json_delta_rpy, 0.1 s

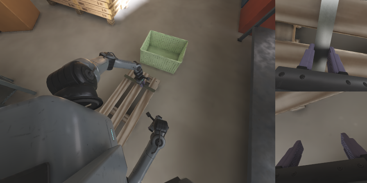R 312 45 343, 3 13 -99, 84 53 9, 94. L 386 459 173, 18 -22 -96, -78 -63 0, 34. Base. Camera 179 52 1125, 12 34 -93, 94 -34 0

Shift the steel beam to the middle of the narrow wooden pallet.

{"left": {"position": {"x": 0.2, "y": 0.6, "z": -0.3}, "grip": 0.00}}
